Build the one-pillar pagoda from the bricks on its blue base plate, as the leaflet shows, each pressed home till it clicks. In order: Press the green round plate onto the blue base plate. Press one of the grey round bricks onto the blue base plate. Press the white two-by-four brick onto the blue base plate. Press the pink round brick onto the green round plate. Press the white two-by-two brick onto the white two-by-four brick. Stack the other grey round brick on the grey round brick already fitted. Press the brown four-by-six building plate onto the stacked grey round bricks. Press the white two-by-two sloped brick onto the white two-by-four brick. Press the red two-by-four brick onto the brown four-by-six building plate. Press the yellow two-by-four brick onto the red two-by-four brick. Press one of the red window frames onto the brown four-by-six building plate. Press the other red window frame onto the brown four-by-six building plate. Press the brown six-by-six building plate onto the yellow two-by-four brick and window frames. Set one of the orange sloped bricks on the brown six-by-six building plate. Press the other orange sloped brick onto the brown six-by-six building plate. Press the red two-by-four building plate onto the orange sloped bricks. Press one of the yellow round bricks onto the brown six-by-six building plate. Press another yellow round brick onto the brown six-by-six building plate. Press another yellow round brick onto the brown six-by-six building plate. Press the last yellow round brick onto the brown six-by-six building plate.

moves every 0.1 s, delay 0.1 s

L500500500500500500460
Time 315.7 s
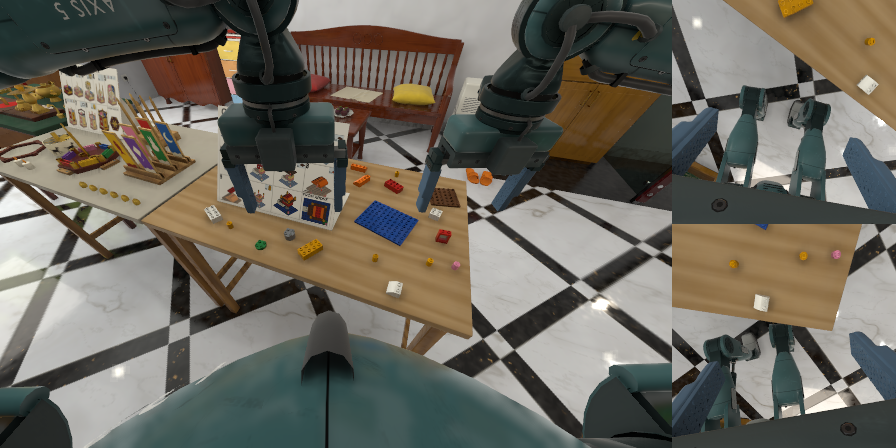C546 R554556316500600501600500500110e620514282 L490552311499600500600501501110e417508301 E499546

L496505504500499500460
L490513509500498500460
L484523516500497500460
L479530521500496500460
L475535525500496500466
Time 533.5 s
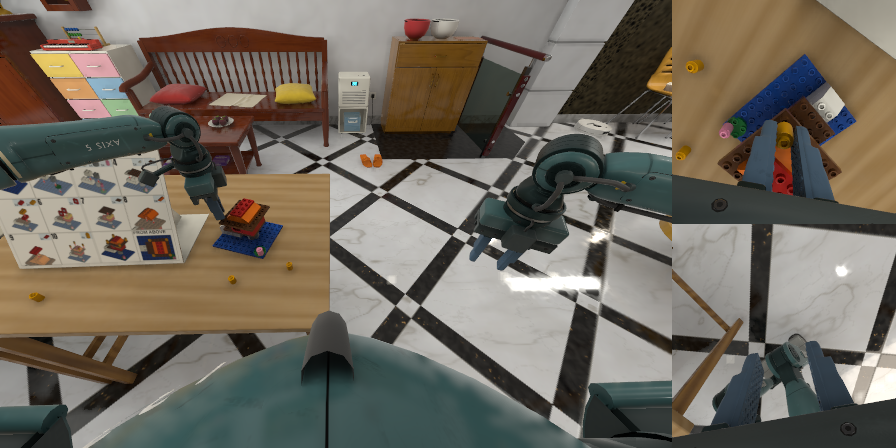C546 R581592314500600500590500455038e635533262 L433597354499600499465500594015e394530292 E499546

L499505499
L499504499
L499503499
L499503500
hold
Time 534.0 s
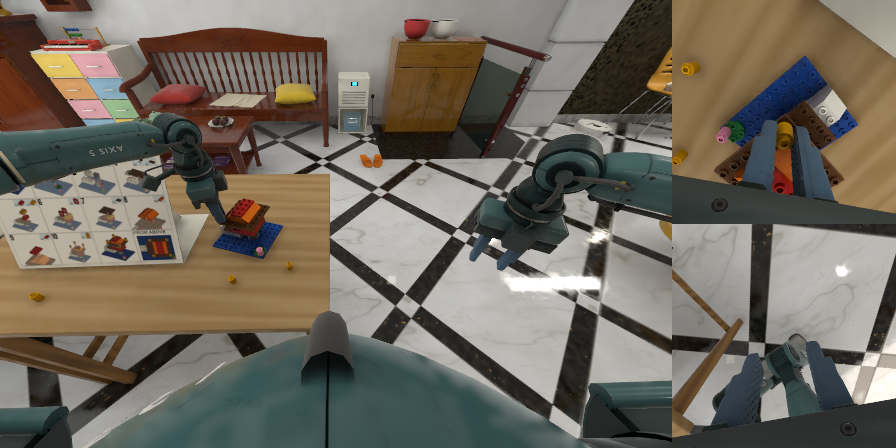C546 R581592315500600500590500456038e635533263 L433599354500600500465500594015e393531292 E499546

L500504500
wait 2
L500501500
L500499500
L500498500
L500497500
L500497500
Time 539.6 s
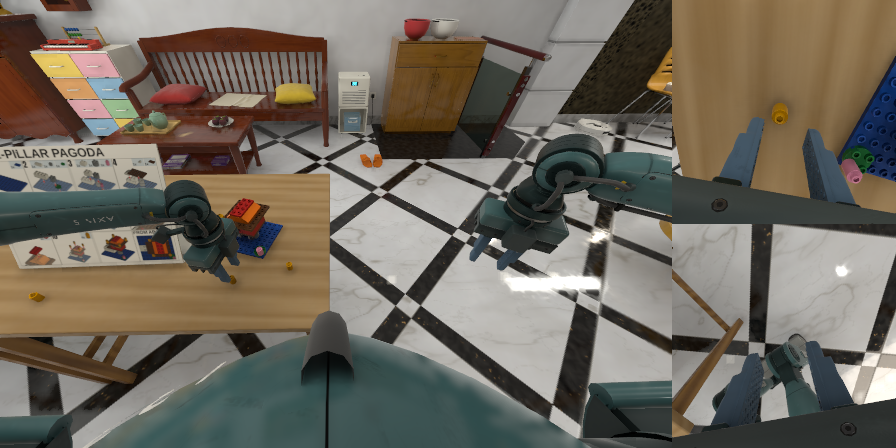C546 R581592315500600500590500456038e635533262 L441618324499600500517500599036e385538282 E499546

L499517499
L500512500e502500503
L500506500e502498503
Le501500501
hold
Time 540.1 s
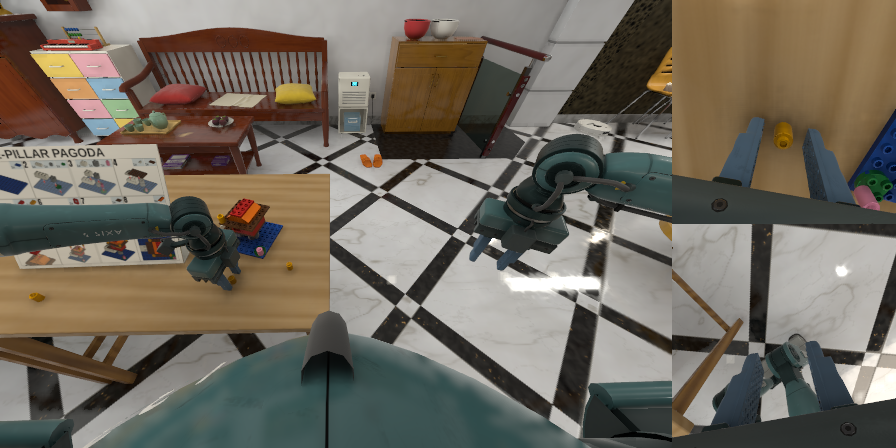C546 R581592315500600500590500455038e635533262 L441624324500600500517500599036e386539283 E499546

L500499500500500500464
L500500500
hold
hold
hold
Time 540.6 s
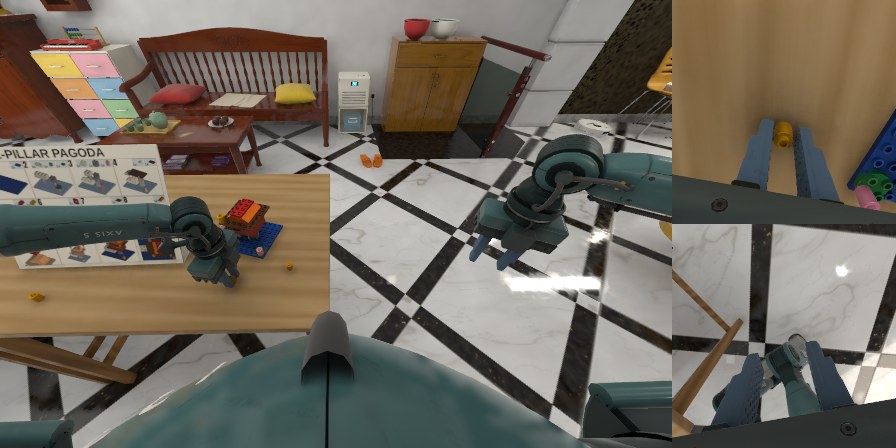C546 R581592315500600500590500455038e635533262 L441624324500600500517500599015e385539283 E499546

hold
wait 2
L500488501500502500500
L500474502500505500500
L500461507500509500500
L499455513500512501500
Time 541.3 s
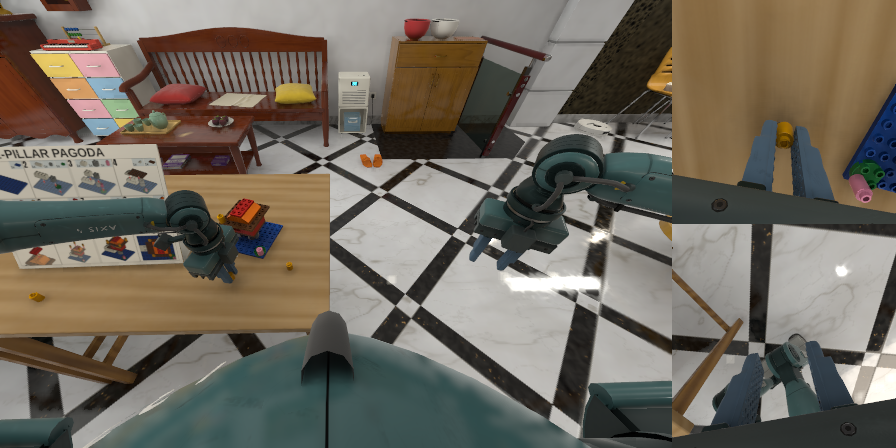C546 R581592315500600500590500456038e635533262 L441619324500600500520500598015e385537282 E499546

L498453522500514501500
L498455530500515500500
L498460537500515500500e513482514
L498465542500515500500
L497471546500515501500
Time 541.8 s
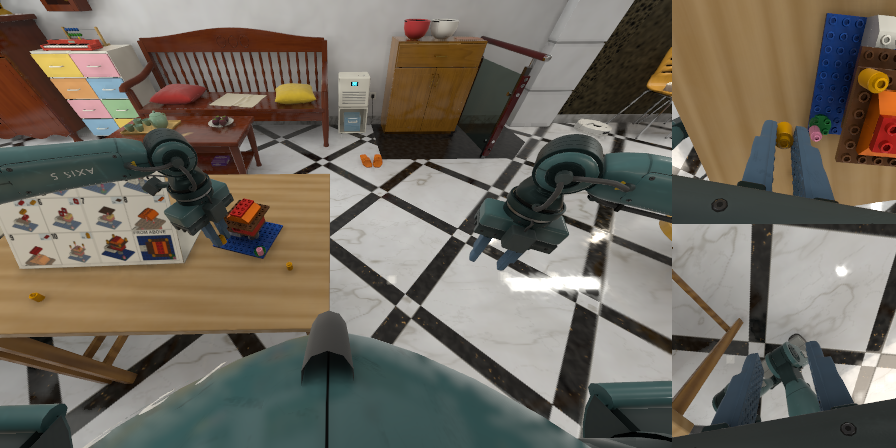C546 R581592315500600500590500455038e635533263 L440594339500600500546500589015e390527287 E499546

L497477550501515501500
L496487552501515500500
L497496552501515500500
L497508545501514501500
L498518536501512501500
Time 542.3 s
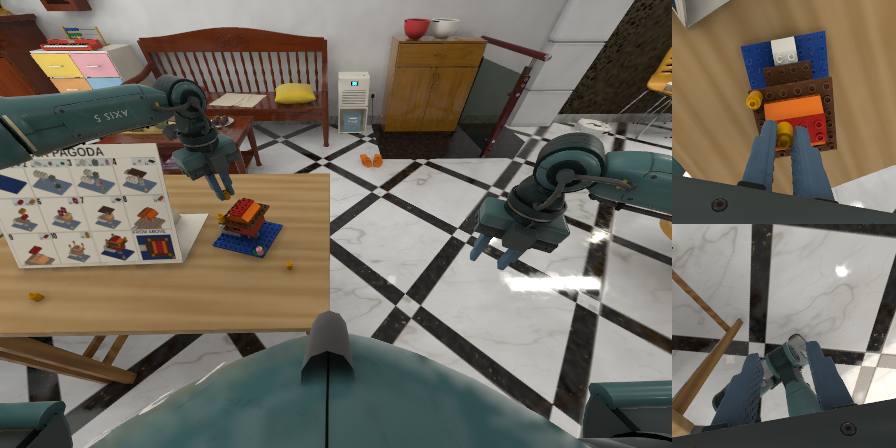C546 R581591315500600500590500456038e635533262 L439586365500600500568500574015e405527300 E499546

L497522522501508501500
L498521511501504500500
L499514503
hold
hold
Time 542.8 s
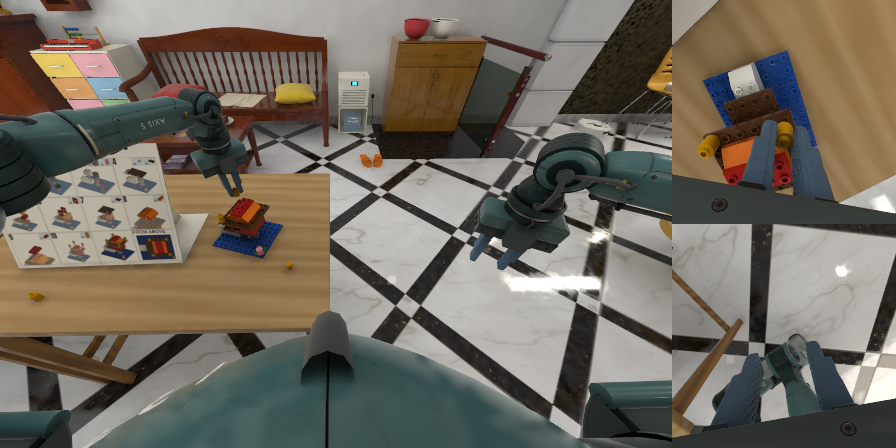C546 R581592315500600500590500456038e635533262 L438594373500600501575500566015e410532304 E499546

hold
L501506500499501500500
L502511499
L501511500
L499506501
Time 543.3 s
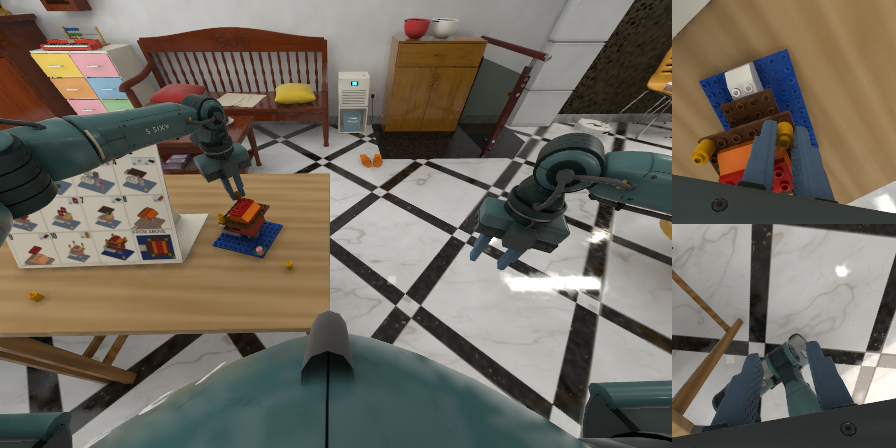C546 R581592314500600500590500455038e635533262 L439597373500600500575500566015e410533304 E499546

L499503501
L499503501
hold
L500502500
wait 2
L500504499
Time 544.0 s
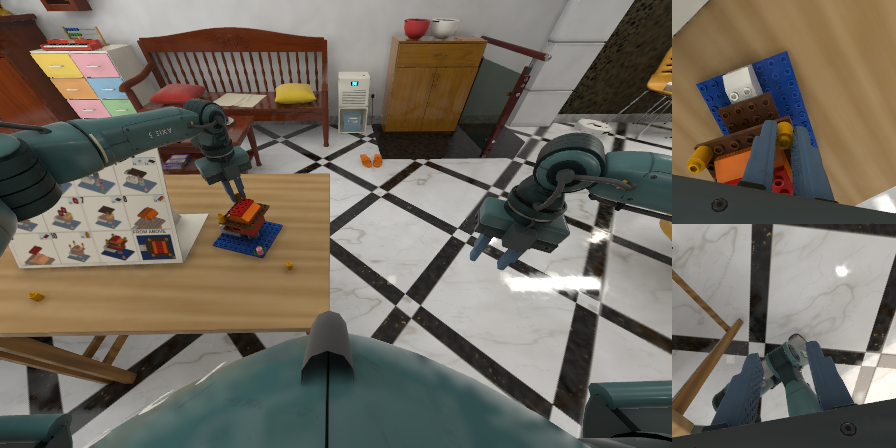C546 R581592315500600500590500455038e635533263 L438599373500600500575500566015e410534304 E499546

L500505499
L500505499
hold
L500501499
L500500500
hold
L500500500
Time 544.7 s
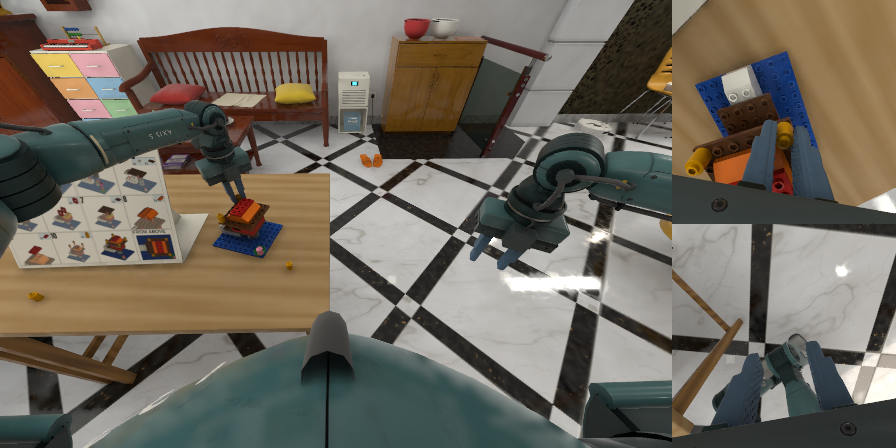C546 R581592315500600500590500456038e635533262 L438599373500600500575500566015e410534304 E499546

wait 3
L500500500500500500510
L500501500500500500509
hold
L500500500
L500497500
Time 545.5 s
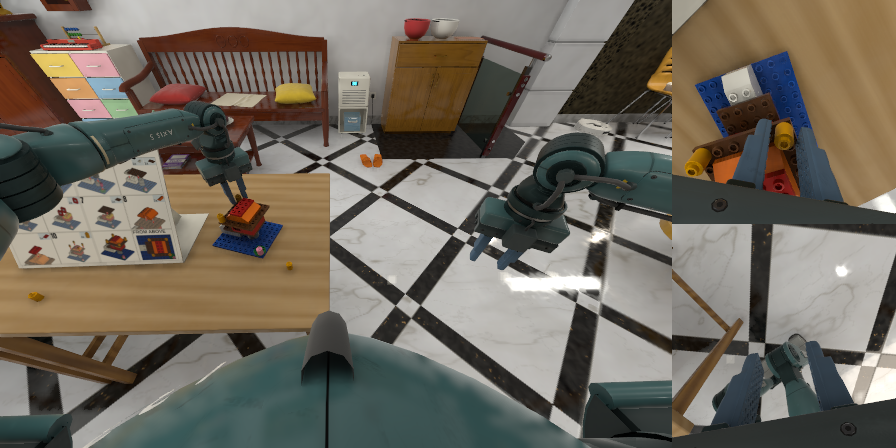C546 R581592315500600500590500456038e635533262 L438600373500600500575500566024e410534304 E499546

L500487500
L502475498
L510468490e494481495
L520470480500500500512e492479494
L530482470
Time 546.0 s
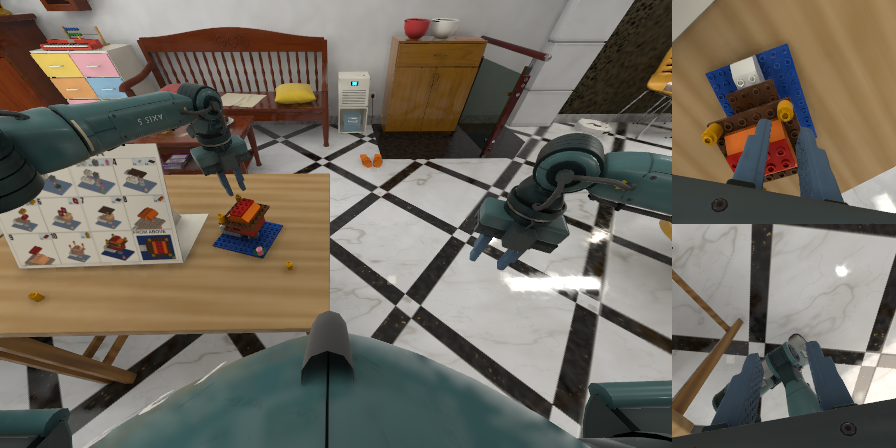C546 R581592314500600500590500455038e635533262 L441590370500600500575500566025e409530303 E499546

L537497464
L539508461
L539514462
L538519463
L537524464
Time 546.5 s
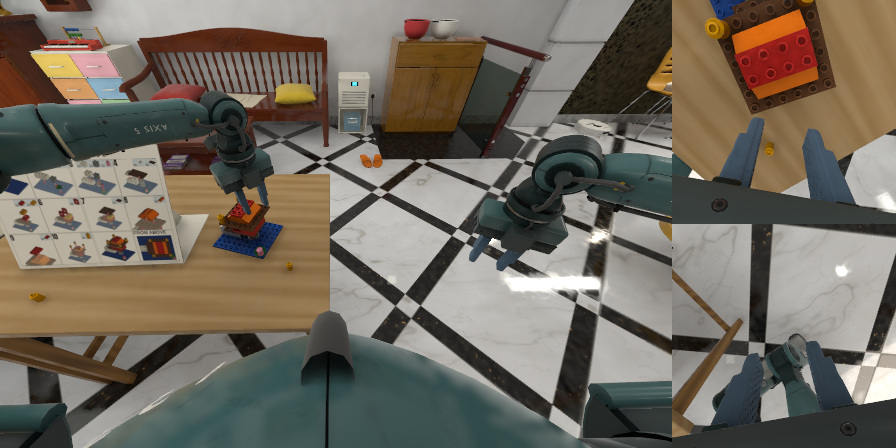C546 R581592315500600500590500455038e635533263 L461592350499600501575500566036e406527301 E499546

L535529466
L531532469499500500500
L525533474e512510508
L519533481
L512529488
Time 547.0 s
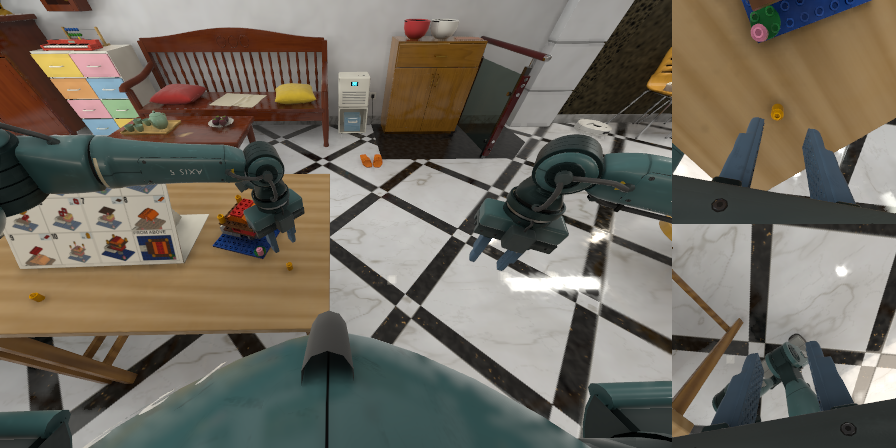C546 R581592315500600500590500456038e635533263 L475606336499600500575501566036e410531304 E499546

L507523494
L502513498
hold
hold
hold
L496506501
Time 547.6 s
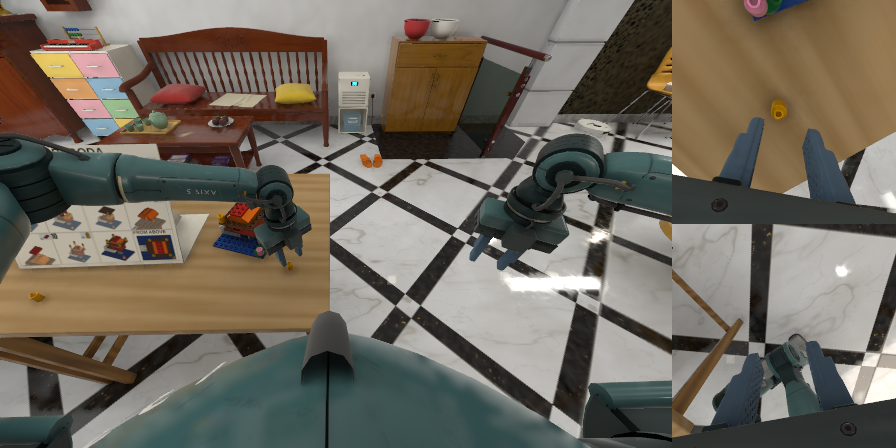C546 R581592315500600500590500456038e635533262 L477614333499600500575501566036e412536305 E499546

L492513501
L492518500500500499500
L496518501
L499516500
L501512500
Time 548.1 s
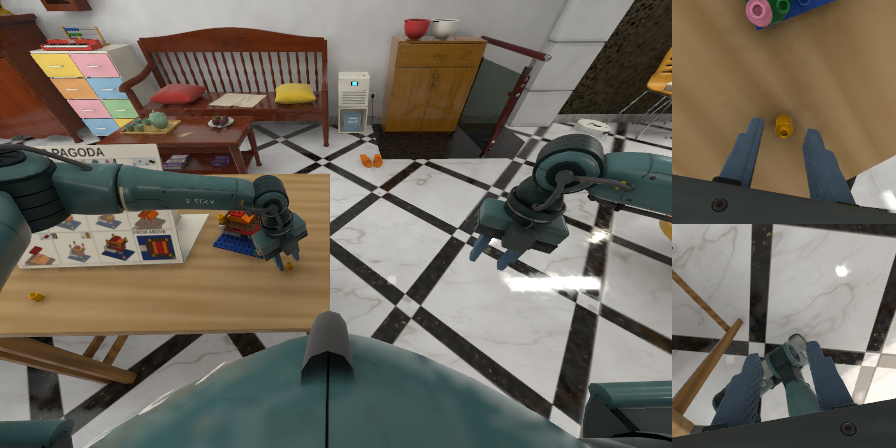C546 R581592315500600500590500455038e635533262 L475622334500600500575500566036e411540305 E499546

hold
L500502500
hold
L500500500500500500464
hold
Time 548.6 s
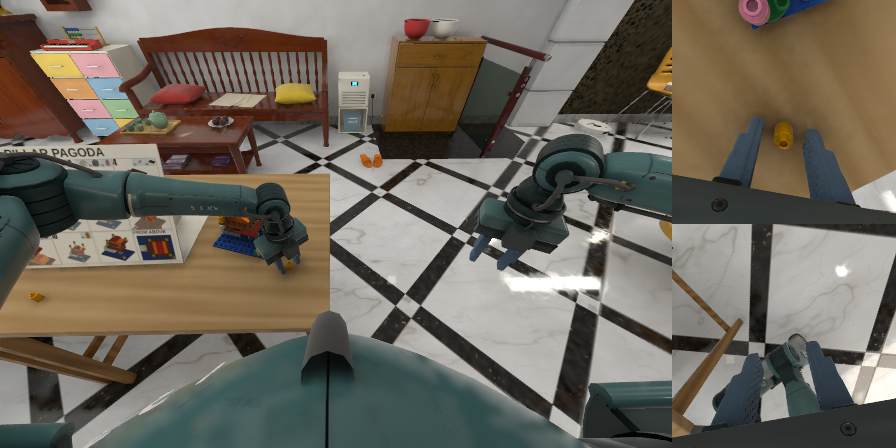C546 R581592315500600500590500455038e635533262 L475624333500600500575500566032e412541305 E499546

hold
hold
hold
hold
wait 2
L497488502500501500500
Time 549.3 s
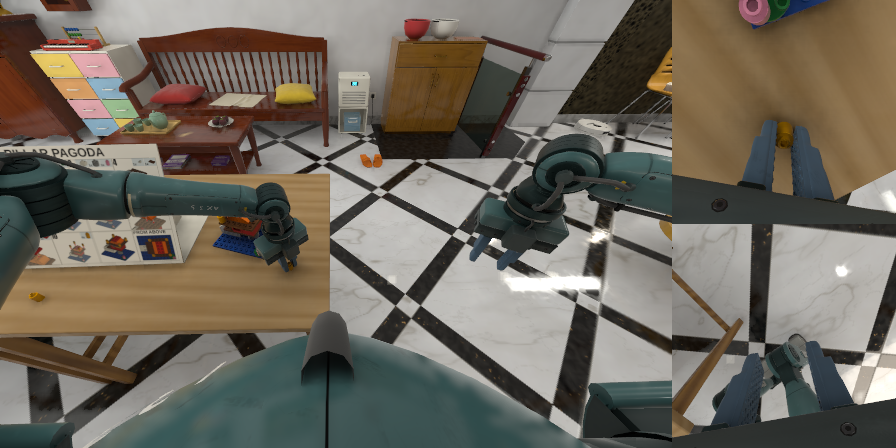C546 R581592315500600500590500456038e635533262 L475624333500600500575500566015e412541305 E499546

L492475505500502500500
L483465510500504500500
L475461515500505500500
L469459519500506500500
L467460520500506501500
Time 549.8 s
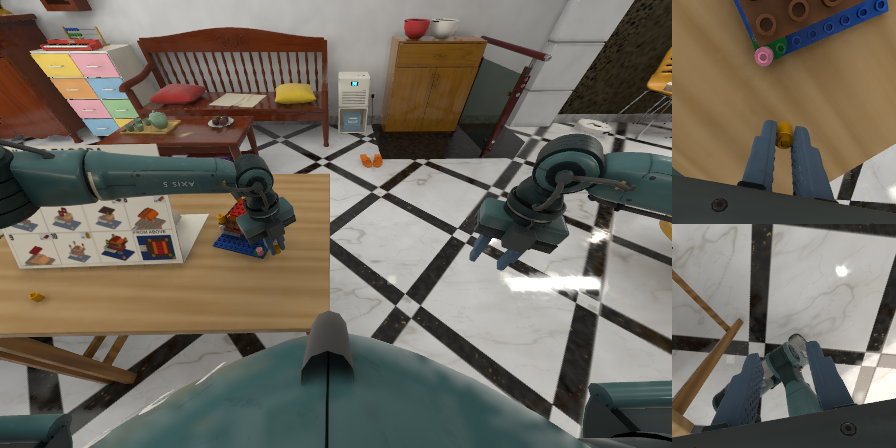C546 R581592315500600500590500456038e635533262 L465607339501600500580500560015e404533300 E499546

L469465519500506501500
L472471517500505501500e490487491
L478483514500503500500e494490494
L484492510501502500500
L491499506
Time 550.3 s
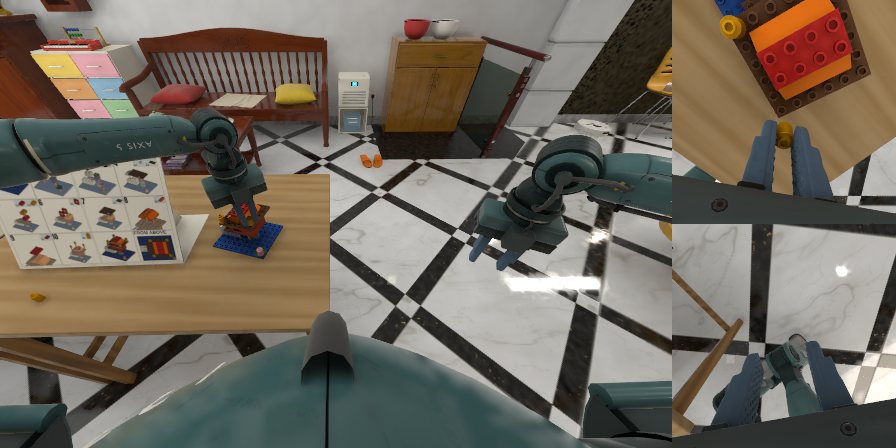C546 R581592315500600500590500455038e635533263 L453595347500600500584500554015e399527296 E499546

hold
hold
hold
hold
L501505499499500500500
L501509499
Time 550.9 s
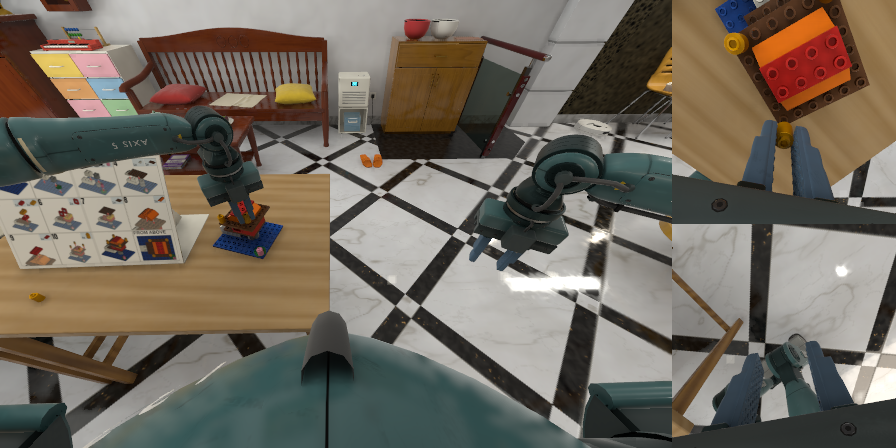C546 R581592315500600500590500455038e635533262 L452594348500600501584500554015e399527296 E499546

L501510499
L500508500
L499506500
L499505501
L499503501
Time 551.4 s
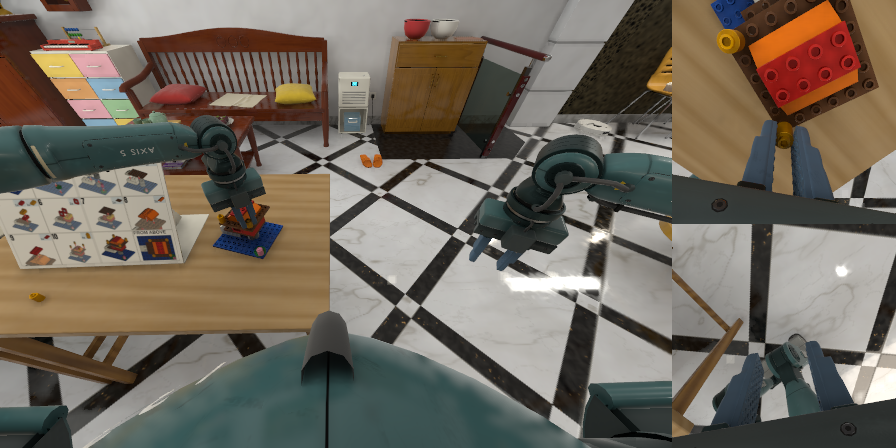C546 R581592315500600500590500456038e635533262 L452599348500600500584500554015e399530297 E499546

L499503501
hold
L500502500
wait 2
L500504500
L500506500
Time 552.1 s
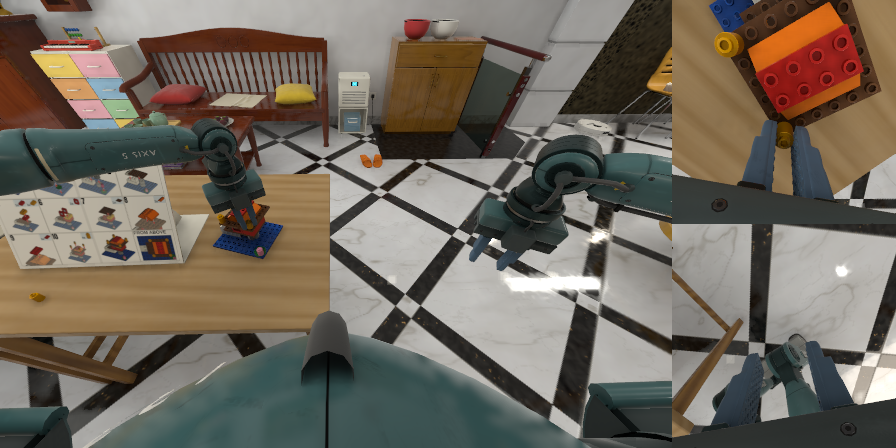C546 R581592315500600500590500456038e635533263 L452600348500600500584500554015e399530297 E499546

hold
hold
L500502500
L500501500
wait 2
E509500
E533499
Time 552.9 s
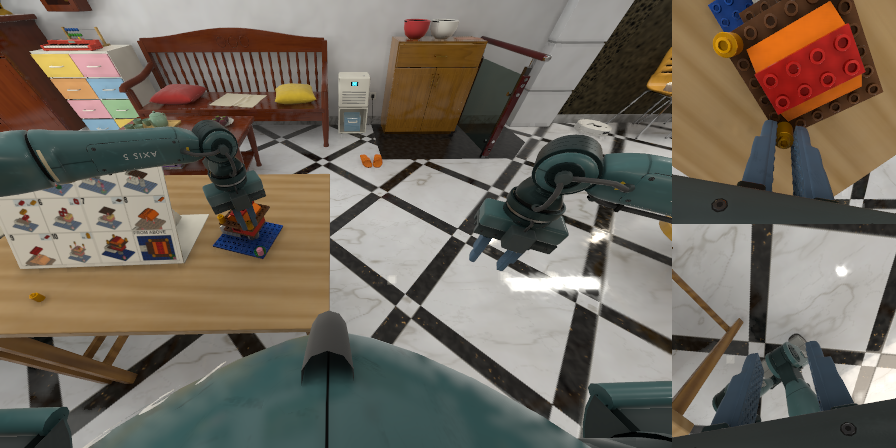C546 R581592314500600500590500455038e635533262 L452600348500600500584500554015e400530297 E499546

E566498
E597497
E614497
E610497
E586498
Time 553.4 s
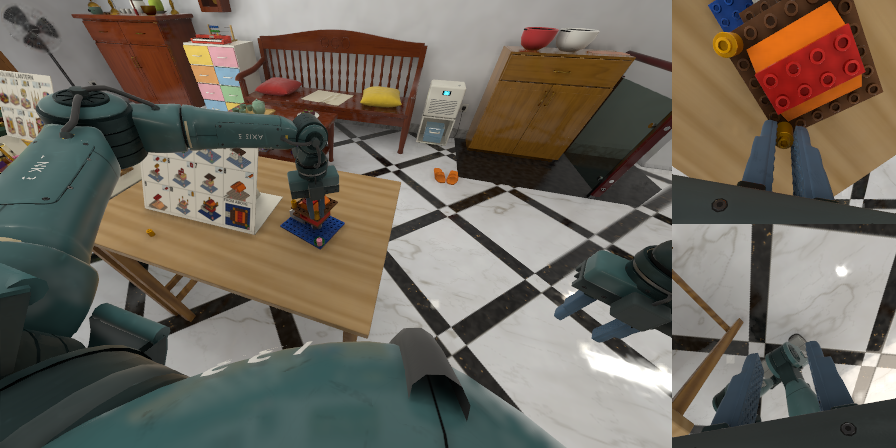C545 R607592278500600500565500424038e637533209 L501600359500600500599500517015e433530332 E521545

hold
hold
hold
hold
hold
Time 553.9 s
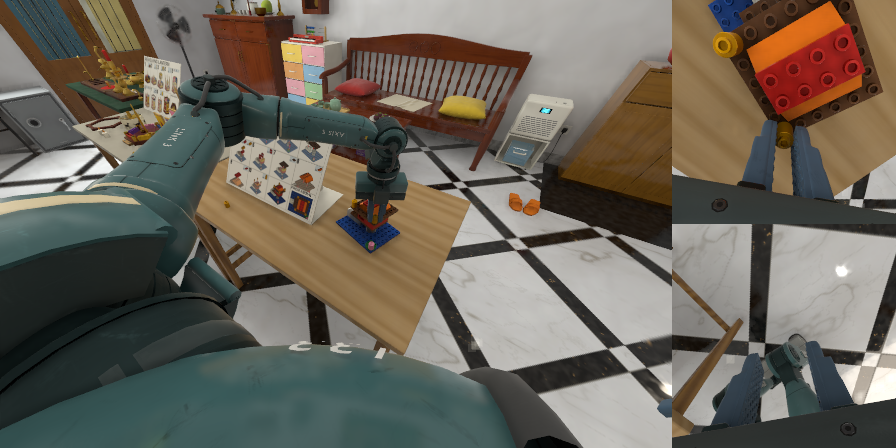C545 R616592253500600500546500411038e628533179 L531601356500600500600500493015e459531346 E535545

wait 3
L500501500500500500510
L500501500500500500509
hold
hold
L500497500
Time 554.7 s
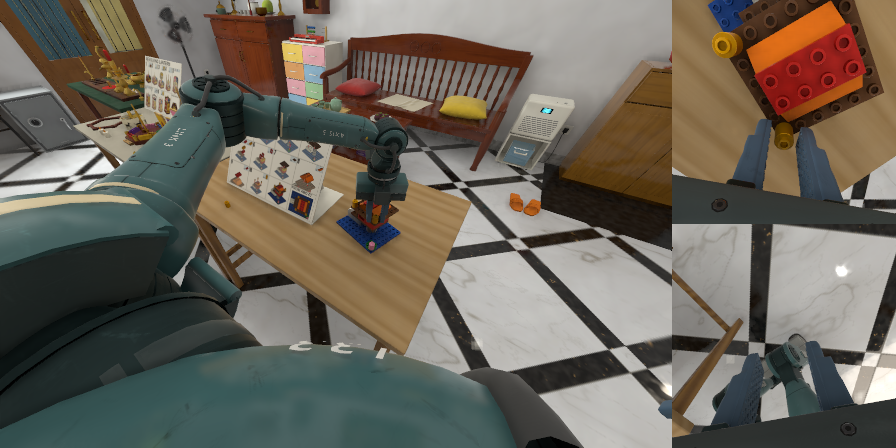C545 R616592253500600500546500411038e628533179 L531601356500600500600500493024e459531346 E535545

L500486500
L497475501500499500512
L483472506500494500500
L467476512500488500500
L454485517500484500500
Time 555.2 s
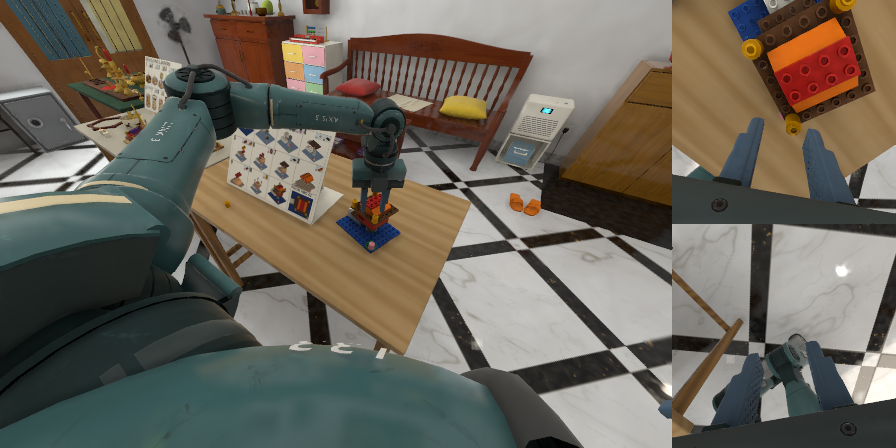C545 R616593253500600500546500411038e628533179 L524590359500600500600500502036e451527345 E535545

L449494519499483500500
L446502520499483501500
L446505520500483501500e458505486
L446507520500484500500e462505485
L447507520500484500500e465506484
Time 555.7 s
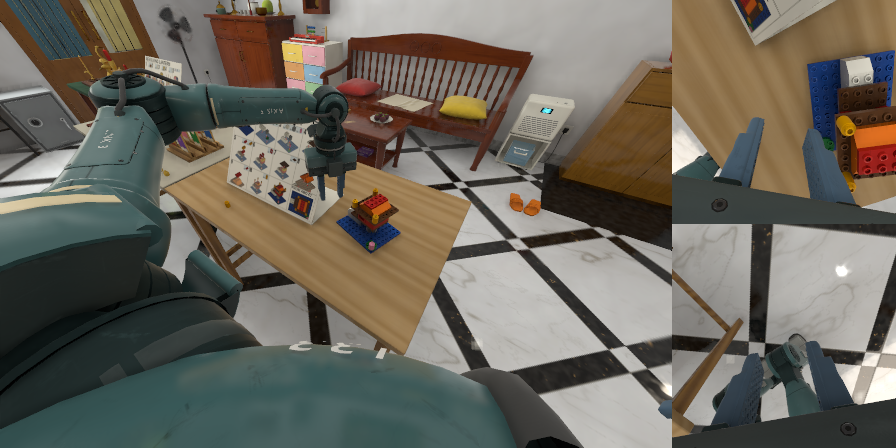C545 R616592253500600500546500411038e628533179 L500590368500600500596500529036e433529341 E535545

L447509520500483501500e469507484
L447510520500483501500
L447511520500483500500
L447511519500484500500
L447512519501484501500
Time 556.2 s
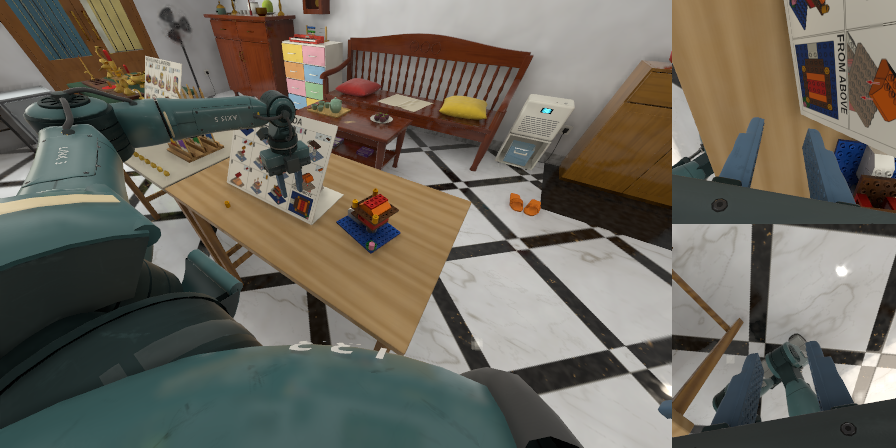C545 R616593253500600500546500411038e628533179 L473595379500600499583500556036e417532332 E535545

L448512520501483501500
L448513520500483500500
L448514519500484500500
L448515519500484501500
L448515519501483501500
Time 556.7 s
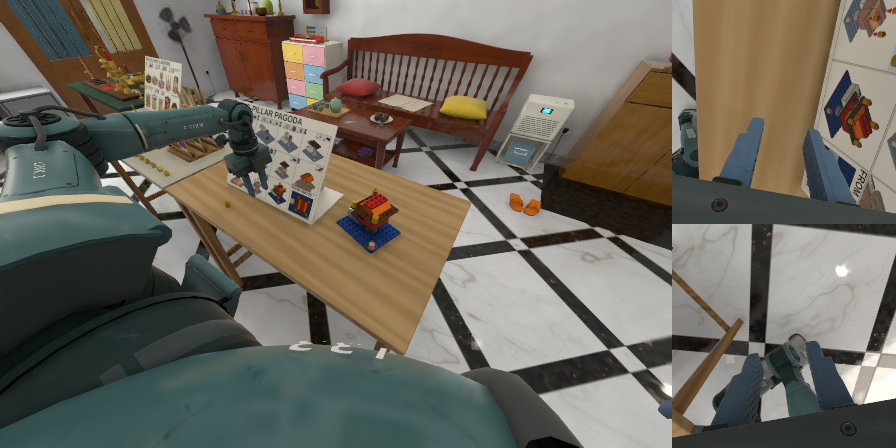C545 R616593253500600500546500411038e628533179 L446602389500600499563501578036e408536326 E535545

L448516519501483500500
L450517518500484500500
L455517517500486500500
L462516515500488501500
Re499500500 L472515510501491501500e510501509
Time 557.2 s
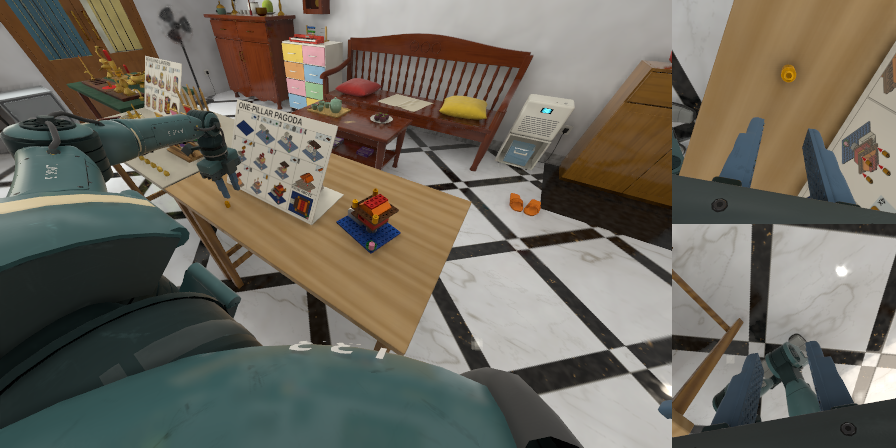C545 R616593253500600500546500411038e628533179 L420611398500600499538501592036e409538326 E535545

L481513507501495500500
L490508504501498500500
hold
hold
hold
